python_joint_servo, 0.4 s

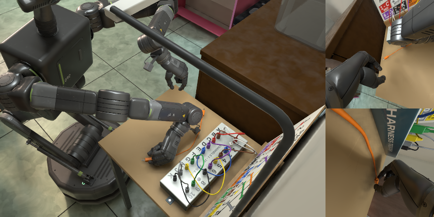R joints 103 -11 -139 48 106 -116 84, 492 -136 15, -75 -39 -53, 50 -87 -6, 8, tips 15 31 124, 15 63 125, 6 44 74, -10 40 66, -21 39 60. L joints 104 42 -87 124 59 -94 90, 483 135 129, 0 0 -100, -99 -17 0, 7, tips 15 -31 124, 15 -63 125, 6 -43 75, -10 -40 66, -22 -39 60. Torso joints 176. Base. Camera 714 -543 900, -24 57 -79, 92 39 0
right.servo_j([1.799, -0.185, -2.430, 0.830, 1.845, -2.019, 1.463])
right.gripper.move(0.008)
right.move_thumb(0.015, 0.031, 0.124)
right.move_index(0.015, 0.063, 0.125)
right.move_middle(0.006, 0.044, 0.074)
right.move_ring(-0.010, 0.040, 0.066)
right.move_little(-0.021, 0.039, 0.060)
left.servo_j([1.819, 0.735, -1.515, 2.167, 1.028, -1.636, 1.565])
left.gripper.move(0.007)
left.move_thumb(0.015, -0.031, 0.124)
left.move_index(0.015, -0.063, 0.125)
left.move_middle(0.006, -0.043, 0.075)
left.move_ring(-0.010, -0.040, 0.066)
left.move_little(-0.022, -0.039, 0.060)
torso.move(0.176)
base.move(0.000, 0.000, 0.000)

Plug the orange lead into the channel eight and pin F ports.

right.servo_j([1.788, -0.223, -2.516, 0.759, 1.959, -2.009, 1.464])
right.move_thumb(0.015, 0.030, 0.124)
right.move_index(0.015, 0.064, 0.125)
right.move_little(-0.021, 0.038, 0.059)
left.servo_j([1.817, 0.736, -1.517, 2.168, 1.026, -1.635, 1.566])
left.gripper.move(0.008)
left.move_index(0.016, -0.063, 0.125)
left.move_ring(-0.010, -0.040, 0.067)
left.move_little(-0.021, -0.039, 0.060)
